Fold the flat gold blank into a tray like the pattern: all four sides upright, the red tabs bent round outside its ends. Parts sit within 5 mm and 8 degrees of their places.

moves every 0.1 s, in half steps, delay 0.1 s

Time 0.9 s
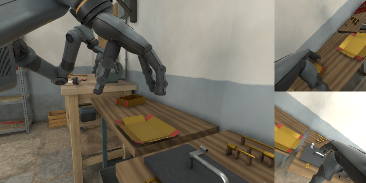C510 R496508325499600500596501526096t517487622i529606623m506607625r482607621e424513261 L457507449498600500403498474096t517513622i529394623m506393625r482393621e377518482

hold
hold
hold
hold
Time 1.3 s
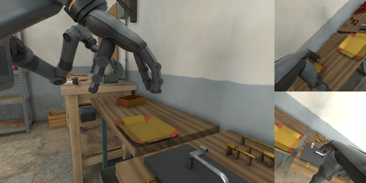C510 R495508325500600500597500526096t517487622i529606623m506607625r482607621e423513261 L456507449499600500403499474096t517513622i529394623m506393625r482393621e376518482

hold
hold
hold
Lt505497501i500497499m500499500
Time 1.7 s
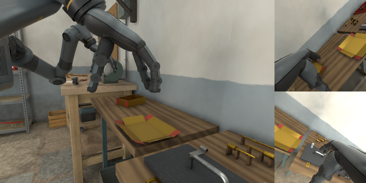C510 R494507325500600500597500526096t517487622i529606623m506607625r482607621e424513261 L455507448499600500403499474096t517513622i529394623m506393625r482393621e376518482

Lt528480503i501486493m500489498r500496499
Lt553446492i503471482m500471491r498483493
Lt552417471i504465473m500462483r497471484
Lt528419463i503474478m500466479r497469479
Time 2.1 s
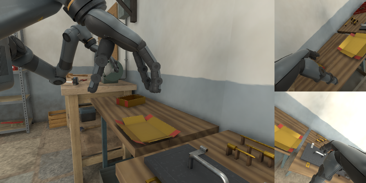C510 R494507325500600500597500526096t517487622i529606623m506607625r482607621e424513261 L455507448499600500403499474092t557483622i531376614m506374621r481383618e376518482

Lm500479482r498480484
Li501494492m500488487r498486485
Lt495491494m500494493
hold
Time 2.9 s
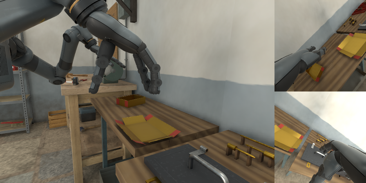C510 R494508327499600500596501527096t517490623i529602624m506604625r482604621e424512261 L456508448499600500402499478048t571413586i534354592m506343597r478352593e375518482

R501532573499492506500t500511500i499488500m500488500r501489500 L516540499500530500500e471508504
R500538580499492506500t500510500i499488500m500488500r501488500 L517544497500532500500
R500540584499492506500t500511500i499489500m500488500r501488500 L517546497500532500500
R500542589499490506500t500506500i500498500m500499500r501494500 L519548498499530497500
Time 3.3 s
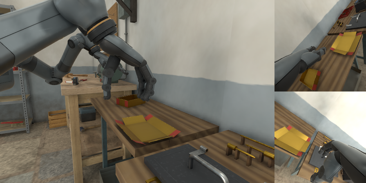C510 R494517345493600498594507534064t517505624i527585625m506586625r484586621e433513270 L459518448499600501400499505048t571413586i534354592m506343597r478352593e368519483

R500544593500490504500t501519499i499492500m500496500r500496500 L519552498499530497500
R501546598500492504500t500503500i500497500m500496500r500498500 L519554498500530500500
R501546598499492506500t500502500i500498500m500498500 L520554496500530500500
R501544598499492506500t500514498i499491499m500492499 L521554497500530500500
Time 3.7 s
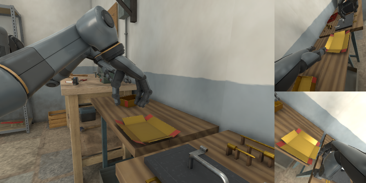C510 R494525363490599497591511539049t517516624i527580625m506583625r484582621e439515279 L463528447499600500403499524048t571413586i534354592m506343597r478352593e366521482

R500544595502492505500t500498500i500501500m500499500r500499500 L520554496500530500500
R499544592502492505500i500501500 L520552496500530500500
R500544590499492506500 L517550497500530500500
R500540584499492506500 L517546497499530497500
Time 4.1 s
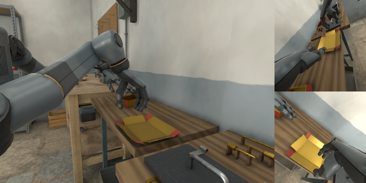C510 R493535383485599496588515544049t517515624i527580625m506581625r484581621e445518294 L467540446499600500411499546048t571413586i534354592m506343597r478352593e367523481

R500536580500490504500 L517544497499530497500
R500534571500490504500 L515538496500530500500
R502530563500492504500 L512534497500530500500
R501520545500494504500 L508524497500522500500
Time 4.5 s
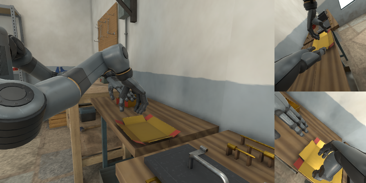C510 R493543400481598493584520550052t517513624i527581625m506581625r484581621e449518309 L471549445500600500424500565048t571413586i534354592m506343597r478352593e370524479

R500508520 L504510500500510500500
hold
hold
hold
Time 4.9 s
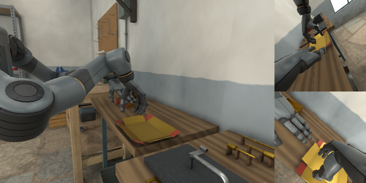C510 R493545404480598493583521552052t517513624i527581625m506581625r484581621e449518314 L472551445500600500429500570048t571413586i534354592m506343597r478352593e372524479

hold
R507528499 L509532500
R512554497500502500500 L516562499500502500500
R510562498 L514564493
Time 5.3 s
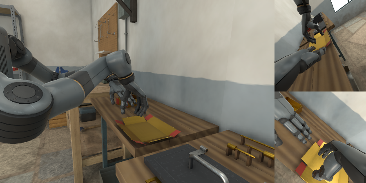C510 R494549404480598493583521552052t517513624i527581625m506581625r484581621e449518313 L473555445500600500429500570048t571413586i534354592m506343597r478352593e372525478

R504552500 L508548493
R500536500 L501534494
R498524499 L498526499
R498514499 L500514500
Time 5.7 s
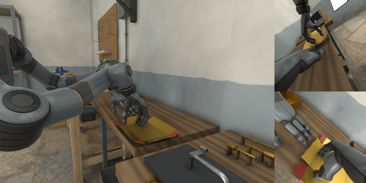C510 R496558404480598494584520551051t517513624i527580625m506580624r484581621e446522313 L474566444500600500429500571048t571413586i534354592m506343597r478352593e372528475

hold
L502502501
hold
Ri500502500m500502501
hold
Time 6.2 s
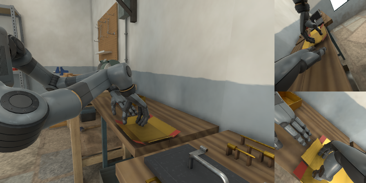C510 R496558404481598494584519551051t517513624i527580625m506580624r484581621e446522313 L474567444500600500430500571048t571413586i534354592m506343597r478352593e372528475

Rm500503501 L502500501
L504500502
Ri500502500
Ri500503501
Rm500503502
Rm500504502
R498518499i500503500 L503500495
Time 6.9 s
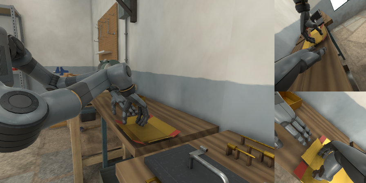C510 R496558404481598494584519551051t517513624i527580625m506580624r484581621e446522313 L474566444500600500430500571048t571413586i534354592m506343597r478352593e372528475

R498526499 L508498484
R498530499 L513496477499498497500
R496530498i500504500 L515496478495498496500
R496530498498500508500i500505500m500506502 L513492482494500495500
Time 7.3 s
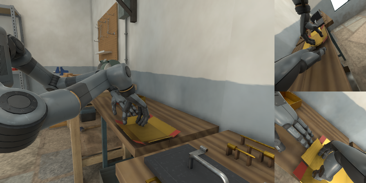C510 R496558404483598495584518551050t517513624i526579624m506579624r484581621e446522313 L476565441501600500429501570047t571413586i534354592m506345600r478352593e374529474

R496530500502500510500m500507502 L513484482491502491500
R494528499506498511500i501507501m500508502 L515480478490502489500m500493492
R494526499505498513500 L517480473488502488500m500489487
R494524499505500513500m500510503 L520484467488502488500m500485482
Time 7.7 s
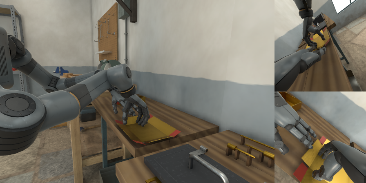C510 R496558405481598499584517552051t517513624i527581624m506578624r484581621e445523312 L477563438506600494428508569042t571413586i534354592m506355611r478352593e373530473

R493524501507500514500 L521492464490504489500m500482477
R493524501507498514500i500505500m500510503 L521498464491504491500m500482475
R492524503507498514500 L521502465493504492500m500483476
R490522507507498512500 L519504469m500483475
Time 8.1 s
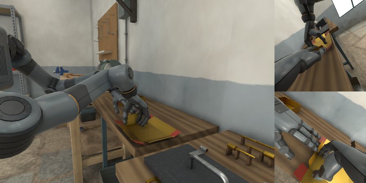C510 R496558404477597504584517552051t517513624i527581625m506580624r484580621e445524311 L481563432512599488429517568045t571413586i534353591m506349604r478352593e374533470

R488522507506496511500m500510503r500502500 L515504474i500501501m500484475
Rr500503501 L510502478m500486476
Rm500510503 L509500480m500486475
R485522513502494510500r500503501 Lm500486475
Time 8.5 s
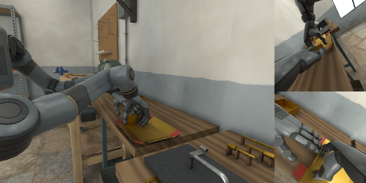C510 R497558404476597507584517551052t517513624i527582625m506580624r484580620e444525310 L482564430514598487429519567046t571413586i534354593m506346601r478352593e374534469

Rr500504501 Lm500486475
Rm500510503 Lm500486474
R497516512503500504500t500498500i501506500m500512503r499506501 L502492496i500500501m500486473
R518502509502512496500m500513503e505494504 L490488522504508502500
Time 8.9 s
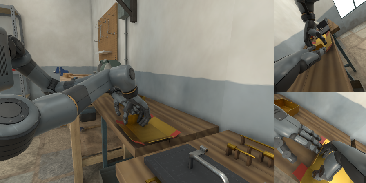C510 R497557404476597507584517551052t517513624i527582625m506581624r484580620e444524310 L482564430514598486428519567047t571413586i534354592m506345599r478352593e374534469

R520496518503520488500r499506501 L478484547508506506500m500492484
R499500544504522482500i500501500r500501500 L471478562511502510500m500502505
R475502563503516484500i500496500m500503500r500498500 L471478557511502510500m500508516
R468500558i500495500m500499500 L474486550m500509517
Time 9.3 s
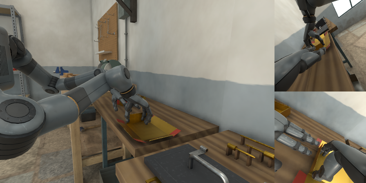C510 R498557411487598512592507538063t517511624i527587625m506593627r484586621e444525313 L477560440509599491429513570052t571413586i534354593m506334582r478352593e371530474

R475498548m500492498r500498500 L477498544m500507511
R480500542t500513499i500495500m500502498r500502500 L481502540
R485486526498498499500t501521497i499489499m500499498r500501500 L482492534503500504500
R496464500493494497500t501518498i499491499m500500499 L484472530506500507500
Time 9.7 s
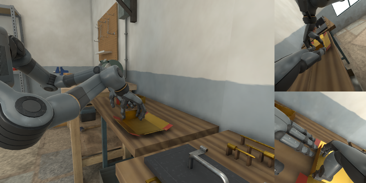C510 R493557421489599512593506537053t517516623i527581625m506590625r484584621e443526321 L472559449508599493430510570048t571413586i534354593m506344597r478352593e367527477

R506444469491486496500t501506500i500497500m500498500r500502500 L492454512507492510500
R515438439495474496500t499484503i501513502m500506500r499510501 L506444487504478511500
R522450424499464497500t499467502i502524501m500515500r498518500 L518454462500468509500
R526474426499460497500t499465500i502526500m500517500r498519499e509480425 L526476448501466507500e532512484
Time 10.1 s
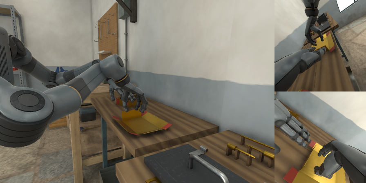C510 R495546413492599507587504549050t517520624i527581626m506593625r484591622e446522317 L471550450501600497422503563048t571413586i534354593m506344597r478352593e368523480

R530492432500460496500t500473497 L531492439501466507500
R531498433500460496500i501510498 L532498436498466508500
R533498429499460497500i501505498r500502500 L535498430498466508500
R536498424499460497500i500503499 L537498427500464509500
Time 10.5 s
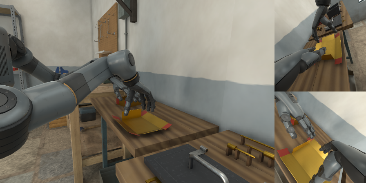C510 R501543397493600504568502573096t517489622i529604624m506607625r482606621e447519302 L478548437496600496409498541048t571413586i534354593m506344597r478352593e376526476

R537498420499462497500 L538498425501464507500
R536498419499462497500 L538498423499466506500
R535496421499460497500 L538498423499466506500
R535496421501460498500 L538496425499466506500
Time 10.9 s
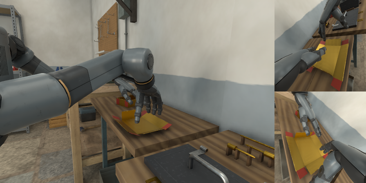C510 R509543380495600502544501590096t517488622i529606623m506607625r482607621e446514291 L486547421491599495402492515048t571413586i534354593m506344597r478352593e389528467

R536498424499462497500 L537498427498466508500
R532498427500462496500 L535498430498466508500
R531498430500460496500 L533498434501466507500
R529496434499460497500 L530498437501466507500
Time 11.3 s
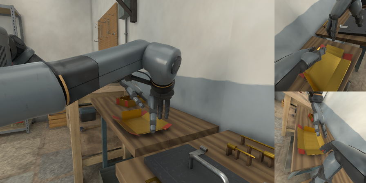C510 R517542364497600501517499599096t517488622i529606623m506607625r482607621e447510287 L494547405486599491402485489048t571413586i534354593m506344597r478352593e403527454

R527496442499460497500 L526498444499466506500
R525498448499460497500 L526498450498466508500
R515500463499470497500 L519498465499474506500
R508500484499486497500
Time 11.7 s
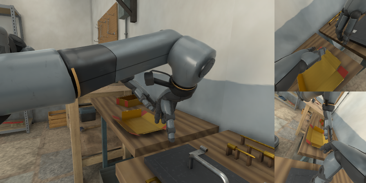C510 R523542352499600501488499599096t517488622i529606623m506607625r482607621e450505290 L500546394483598487409479465048t571413586i534354593m506344597r478352593e413524441

L499500497
hold
L499500502500500500500
hold
